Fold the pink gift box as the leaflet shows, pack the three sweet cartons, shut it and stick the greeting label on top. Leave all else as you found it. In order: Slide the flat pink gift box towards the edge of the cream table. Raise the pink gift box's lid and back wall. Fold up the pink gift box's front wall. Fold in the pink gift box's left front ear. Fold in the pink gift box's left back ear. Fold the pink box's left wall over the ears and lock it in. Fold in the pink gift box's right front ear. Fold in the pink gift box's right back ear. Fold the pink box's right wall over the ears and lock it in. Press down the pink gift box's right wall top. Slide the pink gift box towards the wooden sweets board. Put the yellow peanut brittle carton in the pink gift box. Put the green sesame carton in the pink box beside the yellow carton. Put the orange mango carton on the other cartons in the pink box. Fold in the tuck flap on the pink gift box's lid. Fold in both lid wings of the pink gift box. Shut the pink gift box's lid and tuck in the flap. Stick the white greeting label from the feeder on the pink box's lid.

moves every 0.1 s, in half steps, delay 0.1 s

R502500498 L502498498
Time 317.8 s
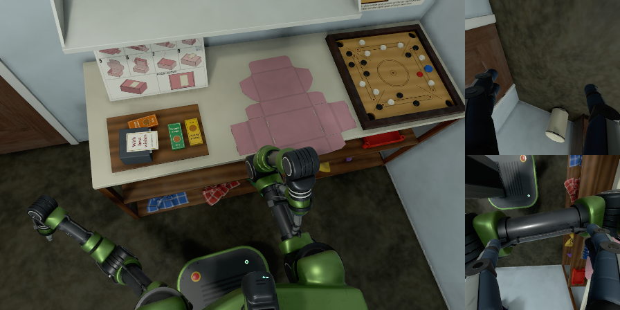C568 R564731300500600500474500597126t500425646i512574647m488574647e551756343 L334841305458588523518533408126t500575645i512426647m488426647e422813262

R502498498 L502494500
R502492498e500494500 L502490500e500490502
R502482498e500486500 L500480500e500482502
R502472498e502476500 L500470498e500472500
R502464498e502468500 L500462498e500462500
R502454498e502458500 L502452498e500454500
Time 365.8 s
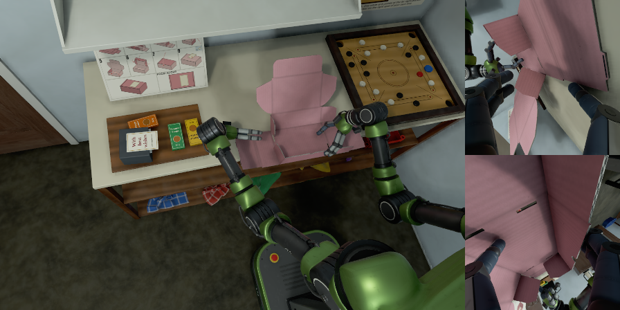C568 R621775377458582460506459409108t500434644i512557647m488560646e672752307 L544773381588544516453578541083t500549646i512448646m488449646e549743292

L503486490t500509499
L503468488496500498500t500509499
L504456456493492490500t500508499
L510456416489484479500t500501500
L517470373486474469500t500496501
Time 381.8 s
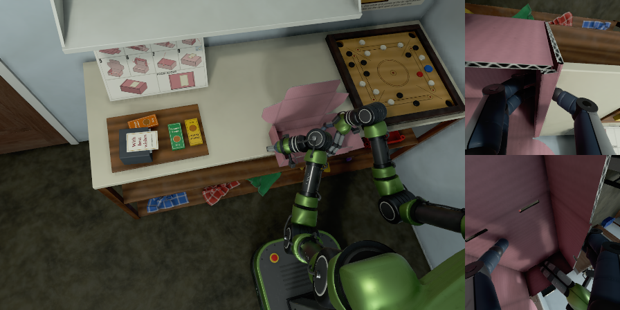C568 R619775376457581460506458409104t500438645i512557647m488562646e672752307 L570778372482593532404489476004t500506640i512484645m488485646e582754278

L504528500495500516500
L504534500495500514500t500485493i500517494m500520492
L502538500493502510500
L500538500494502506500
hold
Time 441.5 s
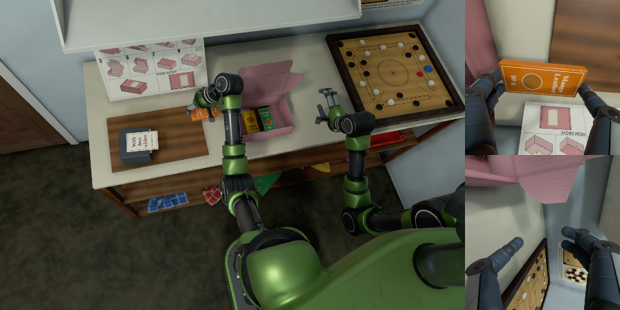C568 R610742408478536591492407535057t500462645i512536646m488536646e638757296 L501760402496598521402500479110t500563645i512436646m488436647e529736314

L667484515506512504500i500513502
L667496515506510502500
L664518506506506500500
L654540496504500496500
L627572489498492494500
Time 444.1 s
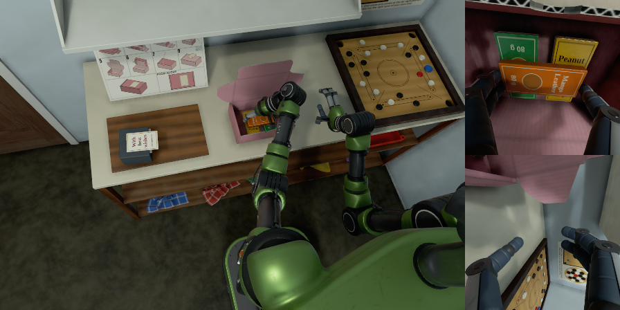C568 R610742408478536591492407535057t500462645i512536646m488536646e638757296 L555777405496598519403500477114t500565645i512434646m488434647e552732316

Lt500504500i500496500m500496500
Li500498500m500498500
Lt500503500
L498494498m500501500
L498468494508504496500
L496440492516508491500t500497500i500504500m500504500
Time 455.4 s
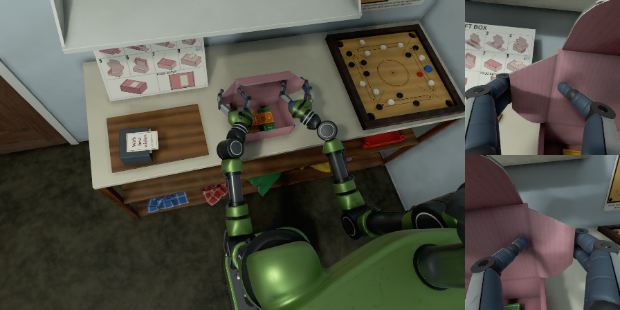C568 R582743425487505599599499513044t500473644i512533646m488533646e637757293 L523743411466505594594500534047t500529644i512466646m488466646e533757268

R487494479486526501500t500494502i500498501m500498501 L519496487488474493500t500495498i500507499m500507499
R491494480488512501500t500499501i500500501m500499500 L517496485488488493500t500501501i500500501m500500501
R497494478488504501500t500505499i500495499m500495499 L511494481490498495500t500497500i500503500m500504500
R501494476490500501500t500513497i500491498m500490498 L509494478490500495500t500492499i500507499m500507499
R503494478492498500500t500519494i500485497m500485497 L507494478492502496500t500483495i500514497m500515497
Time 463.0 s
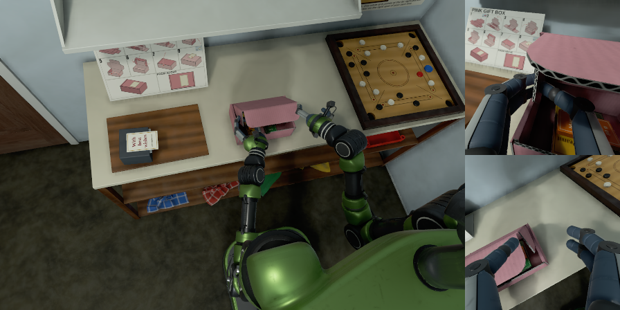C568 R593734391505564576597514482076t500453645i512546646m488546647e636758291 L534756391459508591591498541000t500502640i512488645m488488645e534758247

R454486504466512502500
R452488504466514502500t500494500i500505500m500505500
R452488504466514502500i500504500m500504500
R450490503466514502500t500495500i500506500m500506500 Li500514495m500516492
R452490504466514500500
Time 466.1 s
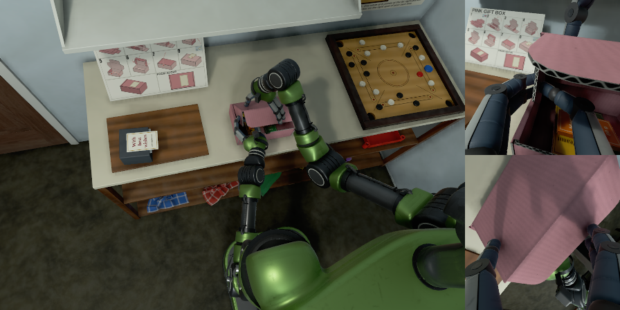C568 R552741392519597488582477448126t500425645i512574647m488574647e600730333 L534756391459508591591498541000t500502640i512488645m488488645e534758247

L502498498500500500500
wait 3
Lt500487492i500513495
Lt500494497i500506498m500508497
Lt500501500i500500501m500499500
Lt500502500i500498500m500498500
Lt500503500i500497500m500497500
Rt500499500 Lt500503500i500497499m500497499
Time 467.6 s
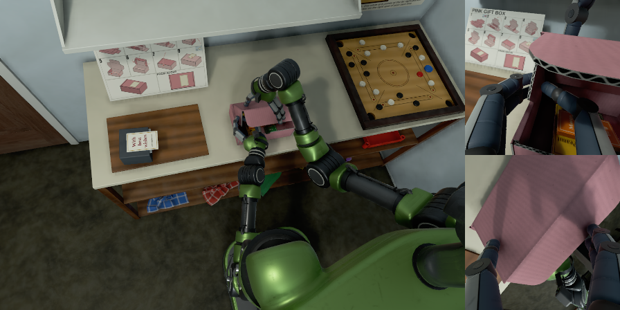C568 R552741392519597488582477448126t500424645i512574647m488574647e600730333 L534756391459508591591498541007t500506641i512483645m488482646e534758247

L499504434t500513504i500493502m500495501
L490500423t500509503i500498501m500497501
L468494424500502500500t500506502
L443488431498504500500t500503501
L440490463492518502500t500502500i500501500
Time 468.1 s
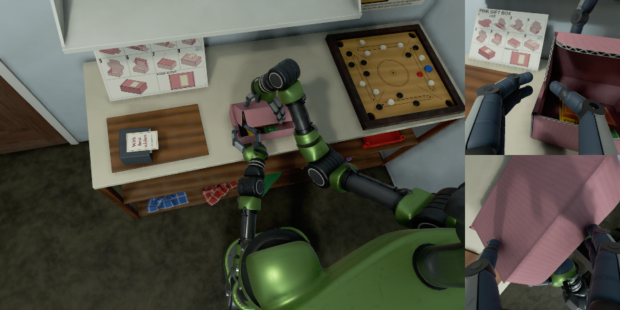C568 R552741392519597488582477448126t500425645i512574647m488574647e600730333 L532757379460509591591499541026t500521645i512478646m488478646e534757235

Rt500501501 L454494506486536501500
L470500540480552503500t500501500
L475504557478560503500
L477506559478564503500
L475508557478566503500
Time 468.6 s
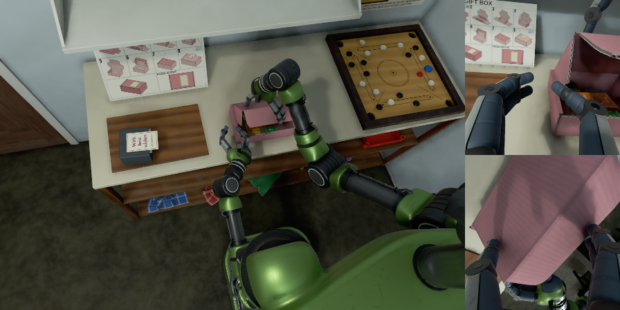C568 R552741392519597488582477448126t500425646i512574647m488574647e600730333 L523757381489520597599503511027t500523645i512478646m488478647e537758246

L477508555478566503500
Rt500501500 L477508557478566503500
L479508557478564503500
L483510557478562503500
L500518546482548503500
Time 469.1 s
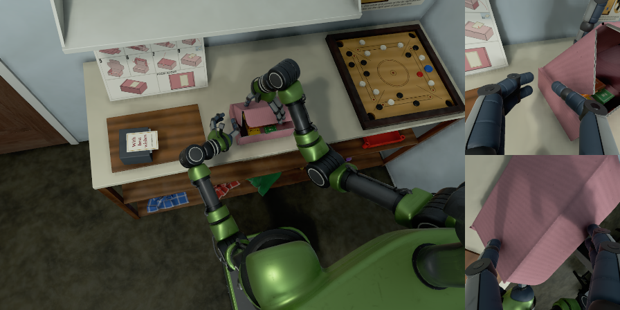C568 R552741392519597488582477448126t500425646i512574646m488574647e600730332 L519759392529533590595503468028t500523645i512479646m488478647e525756272

L518526533
L527532515494512502500
L520526505
L510518501
hold
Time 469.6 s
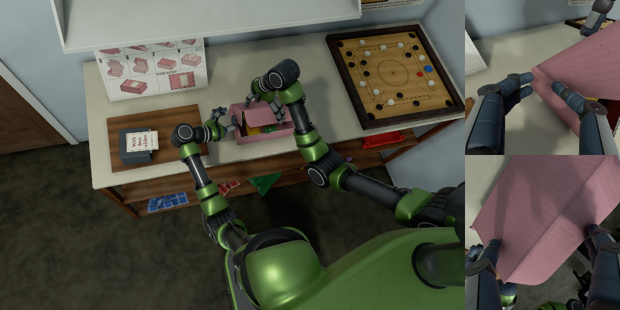C568 R552741392519597488582477448126t500425645i512574646m488574647e600730332 L521764399548540578585500448027t500522645i512479646m488478647e518750287

L504514500t500502501
hold
hold
R506504500506500508500t500502500 Lt500503501
R510510501509500516500t500509503i500493502m500494502
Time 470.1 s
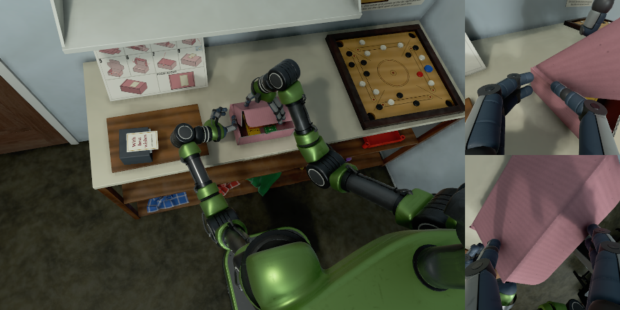C568 R552741392519597488582478448126t500425645i512574646m488574647e600730332 L521764399548539578585499448026t500521645i512479646m488478647e517750287

R512514499513500521500t500519505i500485504m500485504
R512514499513500519500t500529506i500477505m500477505 Lt500503502
R510514499511500517500t500528505i500478505m500479504 Lt500504502
R510512499509500514500t500523501i500482502m500485501
R510510501507500512500t500515499i500486501m500491500
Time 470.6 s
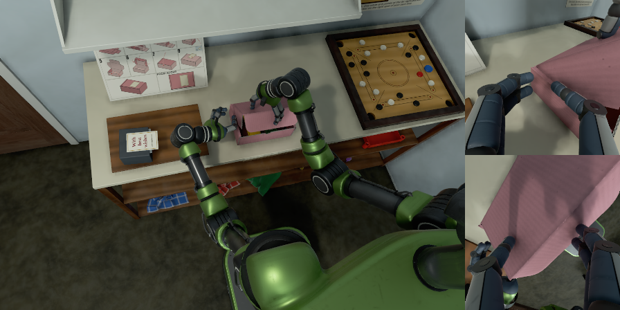C568 R553743392505600497584495446084t500452651i512556651m488550652e607737328 L521764399548539578585499448027t500522645i512479646m488478647e517750287

R510512501507498512500t500511498i500488500m500494499
R510512501507498512500t500510497i500487499m500494498 Lt500504501
R510514499507498512500i500488498
R510514499507498510500t500505497m500498497
R510514501507500510500t500505497i500489497m500497497
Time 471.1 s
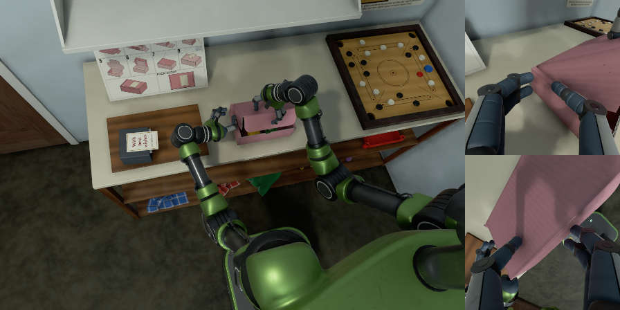C568 R554745392496600502584504446069t500460648i512550649m488541650e610741325 L521764399548539578585499448027t500522645i512479646m488478647e517750288

R510514501507500510500t500507497i500487497m500495497 Lt500505502
R510514501507500510500t500504499i500491499m500497499
R510514503507498510500t500501501i500499501m500501501
R510514503507498510500t500502502m500500502
R510514505507498510500t500500501i500501501m500501501
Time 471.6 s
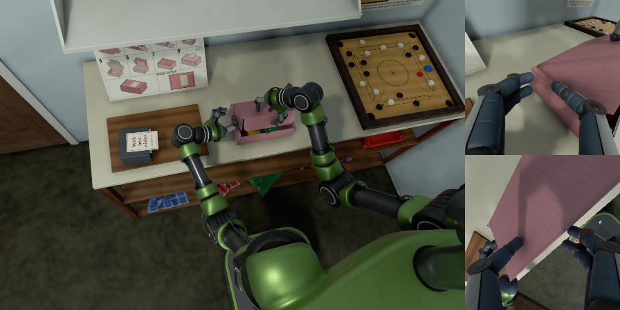C568 R556747392488599508583514447064t500461646i512546648m488538648e615745320 L521764399548539578585499448027t500522646i512479646m488478647e517750288

R510514505505498510500t500501501i500499501m500499501
R510514505505500510500t500499500i500500501m500501500 Lt500505501
R512514505507500510500t500498500i500501501m500502500
R510516503507500510500t500497500i500502501m500503500
R510516503507498510500t500499500i500498501m500501500
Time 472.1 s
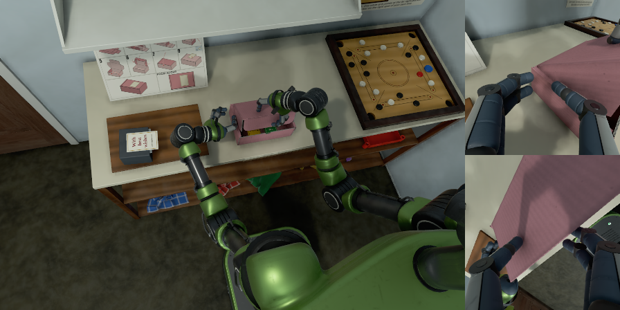C568 R557749392481598512582522447067t500460647i512549648m488539649e619748317 L521764399548539578585499448027t500522645i512479646m488478647e517750288

R510516503508498508500t500501500m500499500
R510516503508498508500t500505498i500501499m500496498
R510516505507500510500
R510516503505500510500m500497498
R510522497506500508500t500505499i500497499m500497499 Lt500506501
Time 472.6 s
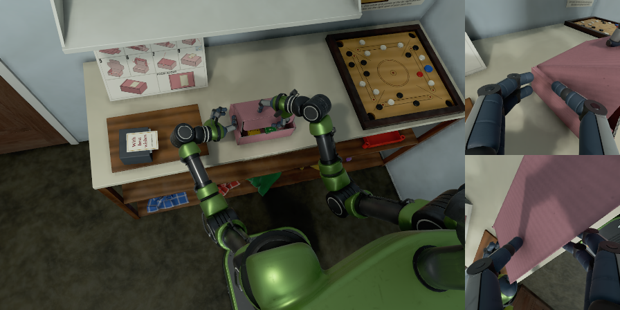C568 R558752392474595516580530449066t500461646i512552648m488536647e623750312 L521764399548539578585499448027t500523645i512479646m488478647e517750288

R509530488t500503500
R507538484504498504500t500501500i500499500m500500501
R507540482t500500501i500501501m500502501 Lt500505502
R505530488502498502500
Rt500501500m500501500
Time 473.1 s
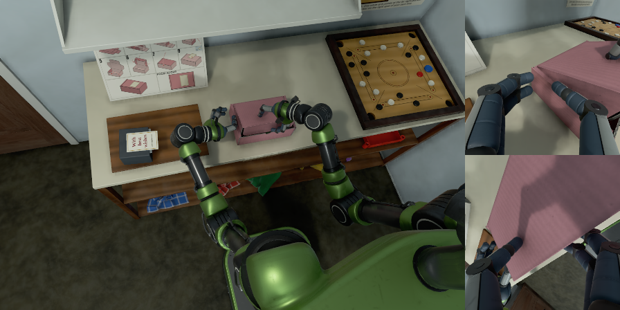C568 R560758390470594519579535450068t500460646i512555647m488536647e627753306 L521764399548539578585499448027t500523645i512479646m488478647e517750288

Rt500501500
R500510500t500501499i500502499m500498499 Lt500506502
Rt500505499i500499500m500496499
Rt500507499i500498500m500495499
R502508502498500498500
R502508508496500494500
R502506508493498488500t500503500i500499500m500499500
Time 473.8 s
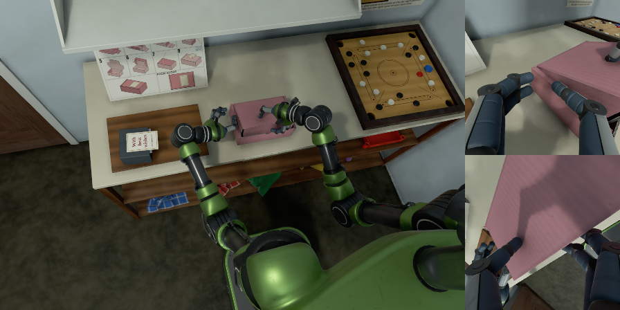C568 R560758390471594519579535450066t500461645i512555647m488532646e627754305 L521764399548539578585499448027t500523646i512479646m488478647e517750288

R504502504487498479500t500499500i500499500m500501500
R506500496483498475500t500497500i500501500m500502500 L504508498
R507500488481500471500t500496500i500502500m500504500 L502496498
R507502482480500469500t500499500i500500501m500501500 L483484489498496506500t500506501
R507504478480500469500t500499500i500501500m500502500 L449472475495492512500
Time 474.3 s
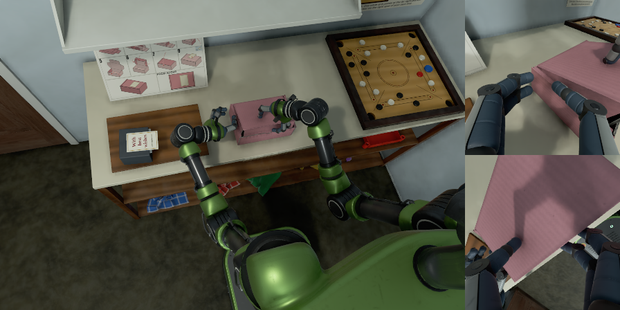C568 R560758389483598511583521448070t500458645i512557647m488534646e623751311 L521764399548540578585499448028t500523646i512479646m488478647e517750288

R507508478481500471500t500494500i500503500m500510500 L430468464493482524500t500501500
R505516480485500477500t500493500i500501499m500513500 L430478462488472537500t500496499
R503524484489500483500i500498499 L446492467484464547500t500494498i500501500m500502500
R503530490t500496501i500495500m500506500 L453498472481458551500t500489496i500506498m500507498
R502528496i500494500 L457500474479458553500t500496499i500501500m500502500
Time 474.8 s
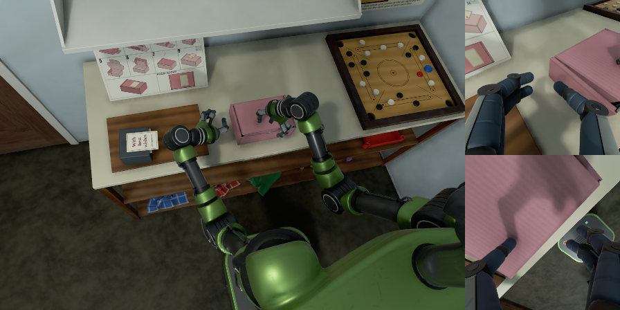C568 R562761386501600499584498446085t500450645i512558646m488545646e618748315 L509760393528553580591512460030t500525646i512479646m488478647e518752283

Rt500500501i500494500 L457500472481456553500t500492498i500506499m500506499
R502498496i500493500 L455500472481456553500t500501501i500499501m500500501
R502476496t500501500 L455502472481456553500t500502501m500498501
R504462502498494498500t500501500i500499500m500499500 L453500474481456553500i500497501
R505456514500488500500t500507500i500496500m500494500 L453500472481456553500
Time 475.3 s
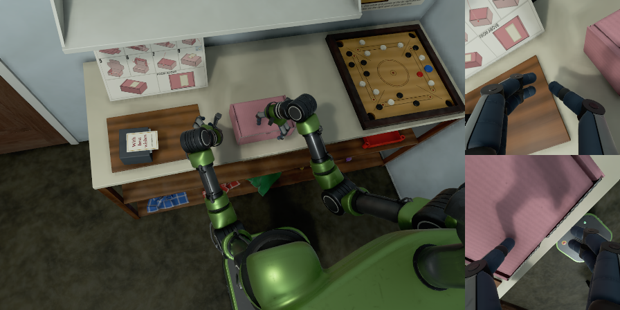C568 R562762385503600498584497447082t500449646i512549646m488547647e617748315 L497761386475567570588546487021t500520645i512482646m488482647e525755278

R511468525500480500500t500514499i500490500m500488499 L453502472481456553500t500499500i500501500m500502499
R512482535500476500500t500504500i500495500m500497500 L453502472481458553500t500495499i500504499m500506499
R512492539500474500500t500504500i500495500m500498500 L453502472481458553500t500499500i500501500m500502500
R512494543502474500500 L453504472481456555500t500495499i500504499m500505499
R512494541502472502500t500503500m500498500 L453504474481456555500t500502501i500499501m500498501
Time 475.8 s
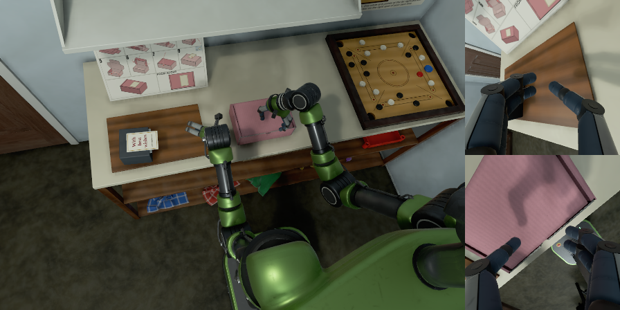C568 R564757391503600499592496460067t500457646i512542646m488541646e616744322 L485762380432558546566575502018t500518645i512483646m488484646e529755278

R514492543502470502500t500511499i500492500m500491500 L455504474481456555500
R514492543502470502500t500505500i500495500m500495500 L455504472481458553500t500500501i500500501m500501500
R514490545502470502500t500501500i500499500m500499500 L456506470483458555500t500495499i500503499m500504499
R514488545502470502500t500507499i500494499m500495499 L441506473483462549500t500498499i500502499m500502499
R514488545502470500500t500502500i500497500m500497500 L417510480488468541500t500501500i500501500m500499500
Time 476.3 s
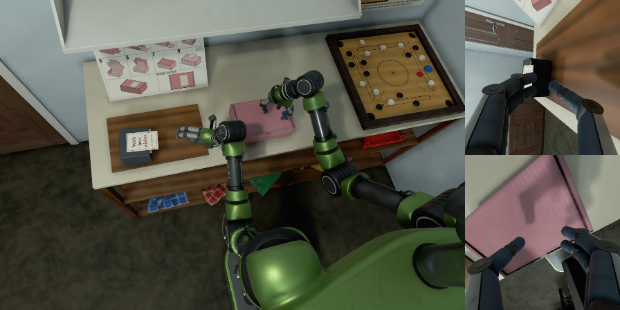C568 R566755400503600500598498478055t500464645i512537647m488536646e616741328 L476762374407533517534594505016t500517645i512483647m488485646e531754282

R514488545502470500500t500505500i500495500m500495500 L415510486491478528500t500502501
R512490541502472500500i500499500m500499500 L440508491495488516500i500499501
R512490539502474502500t500509498i500494499m500494499 L474502495
R512492535502474502500t500503500i500497500m500497500
R512492533502476502500t500504501i500496501m500496501
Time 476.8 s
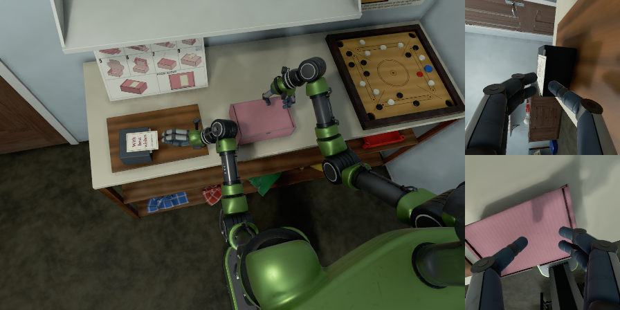C568 R568753410502600502600498500045t500470645i512532646m488531646e616734337 L462764370401514500514599502017t500517646i512484647m488484646e529753286

R510492533502478502500t500501501i500496501m500497501
R509494528500480502500t500504500i500496500m500496500
R509494526502482502500t500503500i500495500m500495500
R509494522502484502500t500505500i500495500m500495500
R509494520502484502500i500495500m500495500
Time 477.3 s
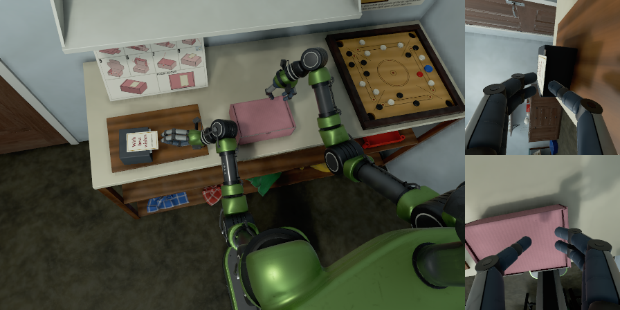C568 R570752417500600503598500517032t500476645i512525647m488525646e617728344 L462764370401514500514599502017t500517646i512484647m488484646e529753285

R507494516500488500500t500502500i500499500m500499500
Rt500507498i500494499m500494499
Rt500501500i500498500m500498500
Rt500504499i500496499m500496499
Rt500497501i500500501m500501500
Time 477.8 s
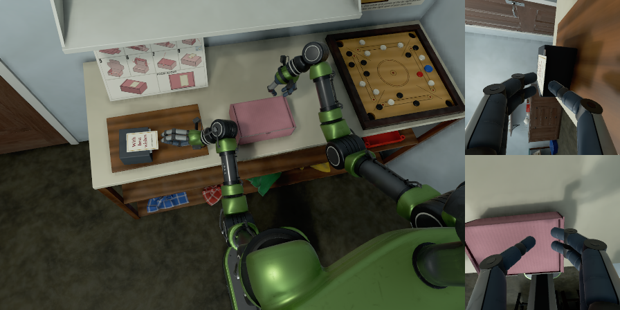C568 R571751420500600503597500524021t500482644i512520646m488519646e617725346 L462764370401514500514599502017t500517646i512484647m488484646e529753285

hold
Rm500501501
hold
L502498498
Ri500500499
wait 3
L478502497
L456506498
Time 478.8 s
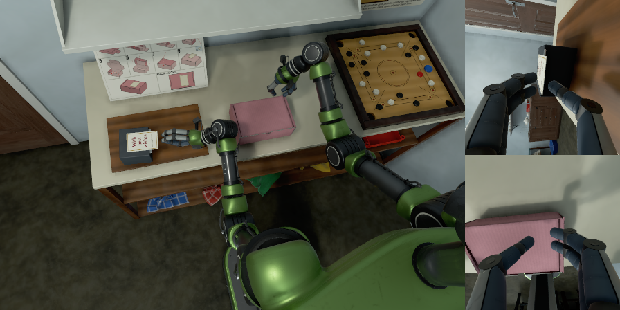C568 R571751420500600503597500523024t500479645i512520646m488520647e617726346 L462763370401514500514599502017t500517646i512484647m488484646e529753285

L442508499
L446506501t500495500i500505500m500503501
L464502500i500506500m500504501
Lt500494500m500505500
L496498498t500494500i500506500m500506500
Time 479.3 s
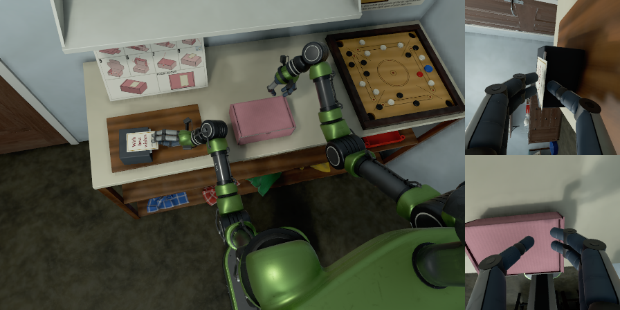C568 R571751420500600503597500523024t500479645i512520646m488520647e617726346 L452765370401514500514599502010t500513646i512487647m488486647e526752287

Lt500494500i500506500m500506500
Lt500494500i500506500m500506500
L502492498t500499499i500502499m500502499
L512460499t500490495i500508496m500508496
L526426501500502500500t500482489i500515492m500514492
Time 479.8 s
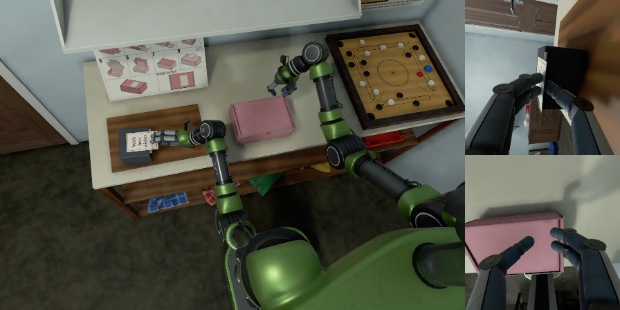C568 R571751420500600503597500523024t500479645i512520646m488520647e617726346 L452765370401514500514599502000t500508646i512493647m488492647e526752286

L558408507502512504500t500476486i500519490m500518491
L590412511502524506500i500519490
L617438514502540508500t500479487
L633460517504550508500
L641480519502556508500t500480488
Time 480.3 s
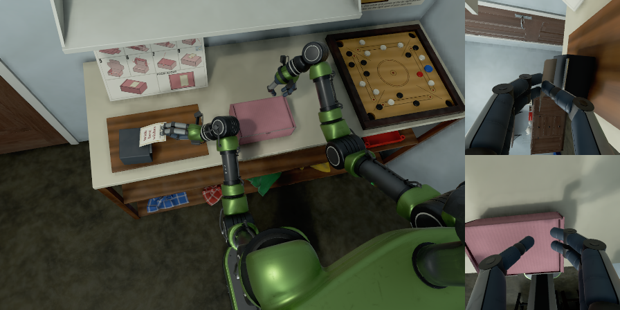C568 R571751420500600503597500523024t500479645i512520646m488520647e617726346 L465749373401512512512599501000t500505644i512494646m488494646e530753284

L645486520502558506500
L645490522502558502500t500481489m500519490
L645490522502558502500
L643490521502558502500
L643490519500560502500
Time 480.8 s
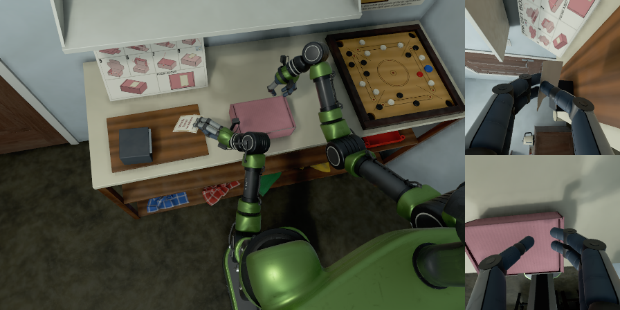C568 R571751420500600503597500523024t500479645i512520646m488520647e617725346 L496746379415508551508600498000t500504643i512493646m488493647e536757271

L643490521500560502500
L643492521500560502500
L643498523500560500500t500482490i500520489m500520489
L643504523500560500500
L643510525498558500500
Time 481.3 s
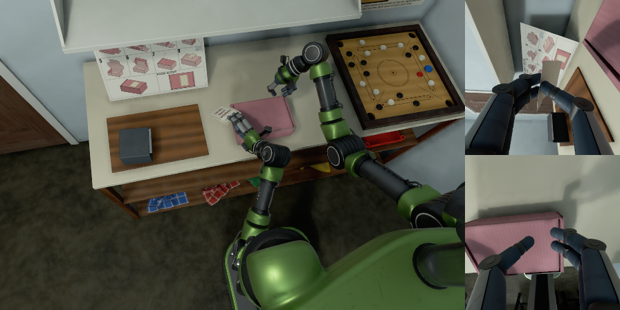C568 R571751420500600503597500523024t500479645i512520646m488520647e617725346 L527744385444507582506600495000t500504643i512493646m488493647e537758264

L641518525494558500500
L639526527490558497500
L631530527490554495500
L593524519492538498500
L550514511
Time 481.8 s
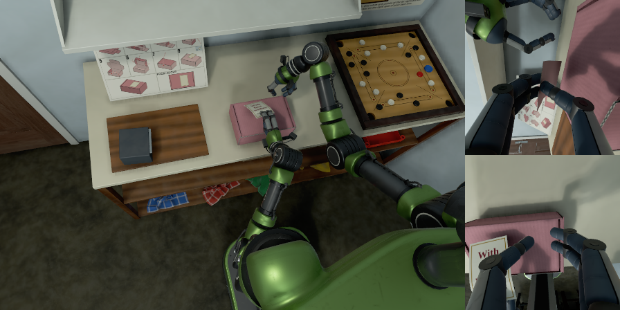C568 R571751420500600503597500523024t500479645i512520646m488520647e617725346 L560749393485512598503599488000t500504643i512493646m488493647e540758265

L514506503498508500500
L502500500t500483491
hold
hold
L500500500501502490500
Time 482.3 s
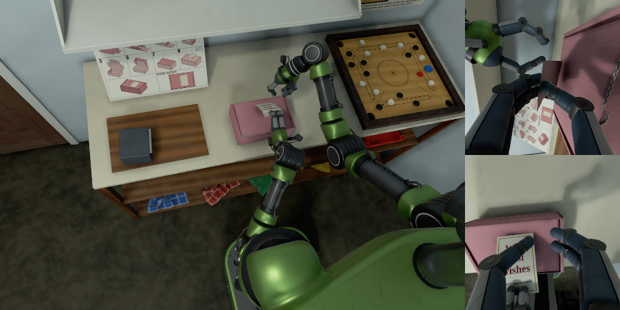C568 R571751420500600503597500523024t500479645i512520646m488520647e617725346 L564750394491514599503599487000t500504643i512494646m488493647e540757266

R496500496 L500504500499504484500
R477510487 L500516498495504484500
R455522476 L500524496489504489500
R440534467 L500526496480504493500
R440540465 L498518496474502495500i500521488m500521488
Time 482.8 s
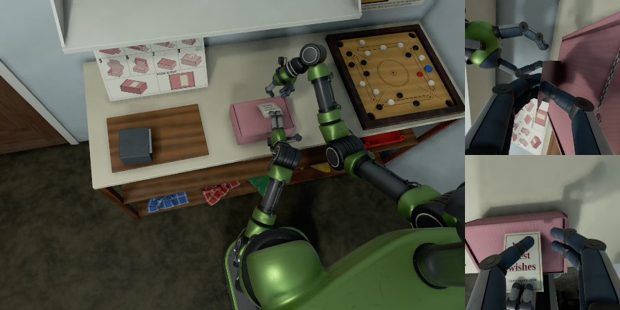C568 R566754418500600503597500524024t500479645i512520646m488520647e614727344 L564754394494518598511598483000t500504643i512494646m488493647e539758266

R456546470 L500514496468502494500
R475548479 L500510496468502494500
R491542487 L502508498
R498532494 L500504498488502497500t500488494i500516492m500516492
R500518496 Lt500496499i500506498m500506498
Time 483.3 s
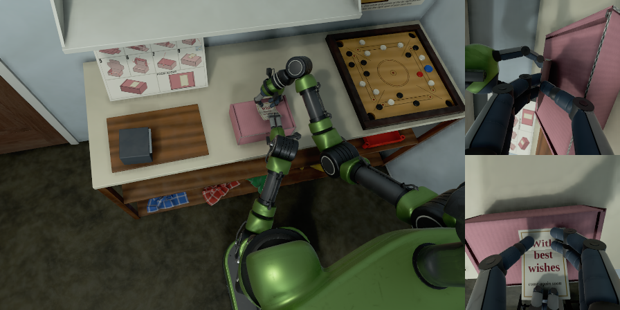C568 R559763413500600503597500523024t500479645i512520646m488520647e613730340 L564757393497536593515593465000t500504643i512494646m488493646e540756272

Lt500501500i500499500m500499500
Lt500502500i500498500m500498500
Lt500503500i500497500m500497500
Lt500505500i500496499m500496499
Rt500503500i500498500m500497500 Lt500514502i500490500m500490500
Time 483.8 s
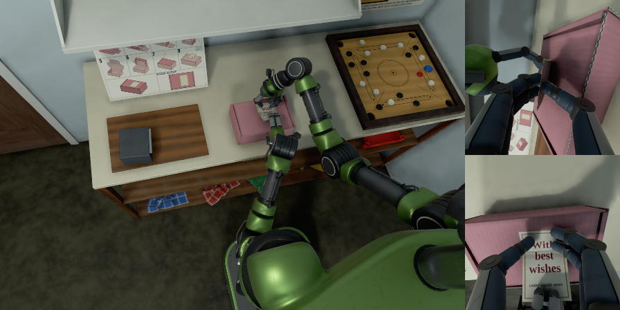C568 R559763413499600504597500523024t500479645i512520646m488520646e613730340 L564757393498538593515592463000t500506643i512491647m488491647e541756273

Rt500506498i500495499m500495499 Lt500516502
Lt500516502
L502498500t500512501
Rt500502500
Rt500500501i500500501m500498501 Lt500506501
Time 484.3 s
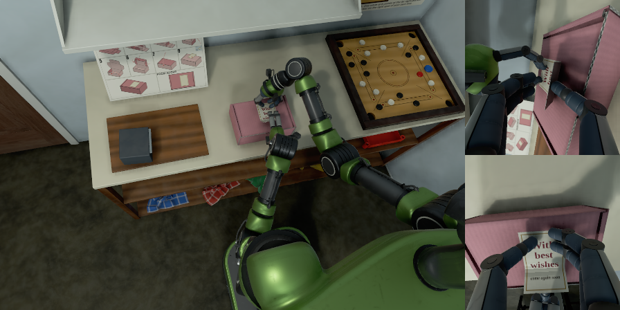C568 R559763413500600504597499523016t500485643i512517645m488518645e613730340 L564757393497538593515592463025t500523645i512482647m488481647e540756273

Rt500499501 Lt500503501
Rt500497501i500501501m500499501
Lt500501502
Rt500496502i500502501m500500501 Lt500500502
Rt500496502 Lt500499501
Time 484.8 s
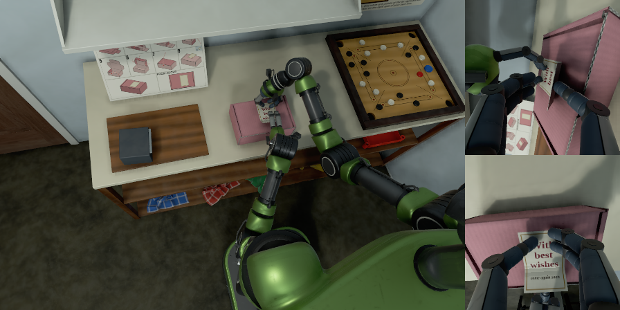C568 R559763413500600504597499523015t500485643i512516645m488518645e613730340 L564757393497538593515592463027t500525645i512481647m488481647e541756273

Rt500495502i500503501m500501501 L502502498t500503501i500497500m500497500
L502502492t500503500
L505502484
L505502476
L508500466t500500499
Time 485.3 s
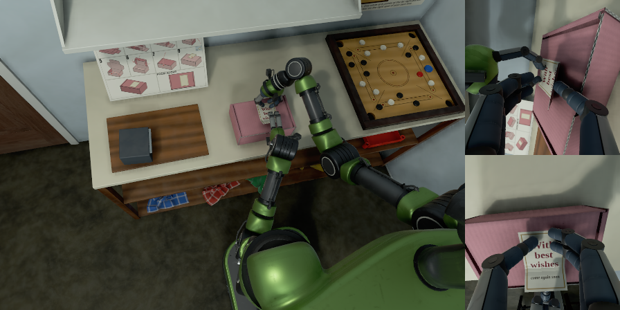C568 R559763413500600503597499523016t500485644i512517645m488519645e613730340 L564757392497538593515592463031t500527647i512479647m488478647e540756272

L510502452500500500500t500498499
R502514496 L513500439t500498498
R504510494 L514498433t500497498
R507510484 L496494432t500499498i500498500m500498500
R507510472 L459488432500498500500t500499498
